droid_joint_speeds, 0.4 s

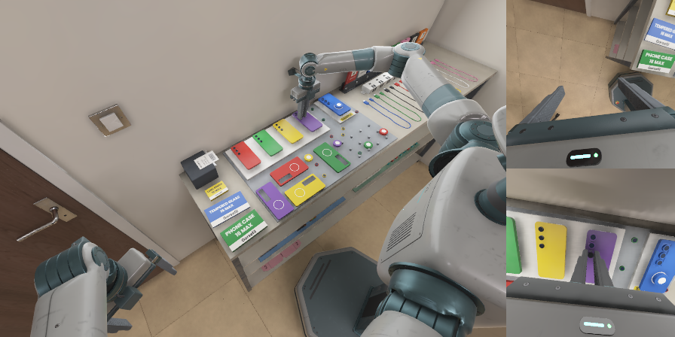R joints 85 58 -90 92 -93 86 -127, 624 -430 67, 0 0 -100, -34 -94 0, 14. L joints -29 126 22 101 119 -74 23, 542 481 253, 0 0 -100, 0 -100 0, 128. Torso joints 722. Base. Camera 270 375 866, 38 -43 -82, -81 -59 -6

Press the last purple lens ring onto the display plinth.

[-0.01, -0.01, 0.00, -0.01, -0.01, -0.01, 0.00, 0.95, 0.00, 0.00, 0.00, 0.00, 0.00, 0.00, 0.00, 0.00, 0.000, 0.000, 0.000, 0.000]
